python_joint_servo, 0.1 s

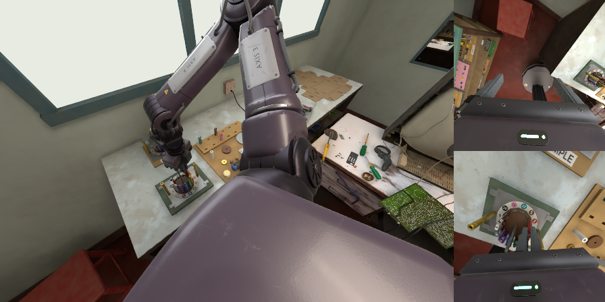R joints -39 134 18 124 -48 12 -36, 392 -292 95, -1 0 -100, 10 -99 0, 5. L joints 147 26 -133 95 -75 48 146, 494 180 336, 0 0 -100, 0 -100 0, 110. Torso joints 726. Base. Head -63 50. Camera 90 -69 613, 28 -57 -77, -89 -45 0
right.servo_j([-0.682, 2.339, 0.314, 2.157, -0.843, 0.214, -0.620])
right.gripper.move(0.005)
left.servo_j([2.558, 0.445, -2.316, 1.656, -1.310, 0.833, 2.553])
left.gripper.move(0.110)
torso.move(0.726)
base.move(0.000, 0.000, 0.000)
head.move(-1.106, 0.880)

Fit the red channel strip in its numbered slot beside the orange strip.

right.servo_j([-0.695, 2.340, 0.313, 2.150, -0.835, 0.206, -0.623])
right.gripper.move(0.000)
head.move(-1.105, 0.879)
